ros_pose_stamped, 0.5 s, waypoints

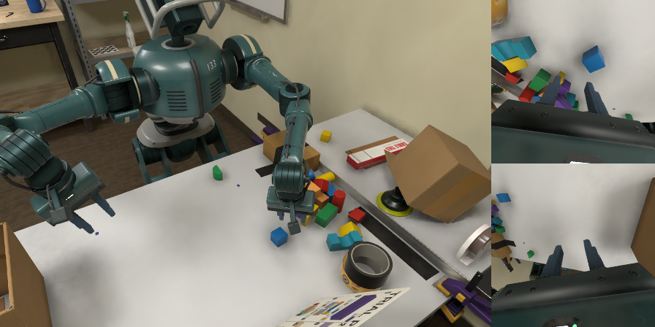R 452 -371 231, -5 30 -95, 16 -94 -31, 40. L 550 66 79, -19 29 -94, -71 -70 -8, 46. Base. Camera 999 -353 744, -67 41 -63, 52 85 0
right_pose: {position: {x: 0.4523, y: -0.3708, z: 0.2315}, orientation: {x: -0.985, y: -0.082, z: 0.014, w: 0.154}}
right_gripper: {position: 0.0401}
left_pose: {position: {x: 0.5499, y: 0.0659, z: 0.0793}, orientation: {x: -0.911, y: 0.372, z: 0.146, w: 0.102}}
left_gripper: {position: 0.0460}
base: {forward: 0.0000, left: 0.0000, turn_left: 0.000}

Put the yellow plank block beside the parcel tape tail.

right_pose: {position: {x: 0.4523, y: -0.3707, z: 0.2315}, orientation: {x: -0.985, y: -0.082, z: 0.014, w: 0.154}}
left_pose: {position: {x: 0.5514, y: 0.0860, z: 0.0797}, orientation: {x: -0.783, y: 0.565, z: 0.211, w: 0.150}}
base: {forward: -0.0001, left: 0.0000, turn_left: 0.000}
